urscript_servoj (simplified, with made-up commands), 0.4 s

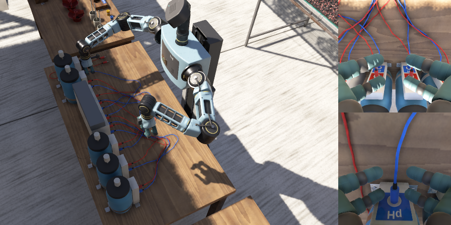R joints 45 62 -56 82 -108 80 102, 489 -416 42, 2 0 -100, -5 100 0, 28, tips 19 -22 109, 19 22 109, -19 22 109, -19 -22 109. L joints 61 73 -48 125 -89 106 139, 383 289 243, 0 0 -100, 0 100 0, 26, tips 19 21 109, 19 -21 109, -19 -21 109, -19 21 109. Torso joints 724. Base. Camera 755 1122 1626, -30 -52 -80, -89 45 5
right: servoj([0.7916, 1.0894, -0.9708, 1.4329, -1.8907, 1.3900, 1.7874])
right: rq_move(191)
right: set_thumb([0.019, -0.022, 0.109])
right: set_index([0.019, 0.022, 0.109])
right: set_middle([-0.019, 0.022, 0.109])
right: set_ring([-0.019, -0.022, 0.109])
left: servoj([1.0598, 1.2717, -0.8345, 2.1849, -1.5543, 1.8507, 2.4332])
left: rq_move(195)
left: set_thumb([0.019, 0.021, 0.109])
left: set_index([0.019, -0.021, 0.109])
left: set_middle([-0.019, -0.021, 0.109])
left: set_ring([-0.019, 0.021, 0.109])
set_torso([0.724])
set_base([0.000, 0.000, 0.0000])

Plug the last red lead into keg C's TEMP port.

right: servoj([0.7406, 1.2850, -0.9465, 1.6468, -1.7960, 1.3836, 1.5454])
right: rq_move(196)
right: set_thumb([0.019, -0.021, 0.109])
right: set_middle([-0.019, 0.021, 0.109])
left: servoj([1.0599, 1.2703, -0.8350, 2.1832, -1.5552, 1.8512, 2.4327])
left: rq_move(196)
left: set_thumb([0.019, 0.021, 0.110])
left: set_index([0.019, -0.022, 0.109])
left: set_middle([-0.019, -0.021, 0.110])
left: set_ring([-0.019, 0.021, 0.110])
set_base([0.000, 0.000, -0.0001])
